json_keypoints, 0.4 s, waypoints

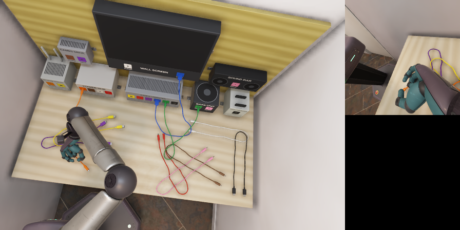R 393 59 100, -64 -44 -63, -14 87 -46, 11, tips 17 29 106, 18 65 108, 7 43 74, -10 40 66, -22 39 59. Base. Camera 310 -265 1158, 33 -6 -94, 12 -99 11
{"arm": {"points": [470.2, 111.4, 175.5, 395.6, 45.4, 106.8, 391.3, 72.5, 92.4], "thumb": [17.4, 28.5, 106.5], "index": [17.5, 65.5, 107.7], "middle": [6.6, 43.5, 74.1], "ring": [-10.2, 40.4, 66.1], "little": [-21.8, 39.3, 59.2]}, "base": [0.0, 0.0, 0.000]}

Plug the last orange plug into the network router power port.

{"arm": {"points": [468.0, 79.0, 202.5, 414.4, 36.9, 102.5, 401.8, 65.3, 102.1], "thumb": [17.5, 28.3, 106.4], "index": [17.2, 65.9, 108.1], "middle": [6.6, 43.8, 73.5], "ring": [-10.2, 40.5, 66.2], "little": [-21.2, 39.3, 58.9]}, "base": [0.1, 0.0, 0.000]}
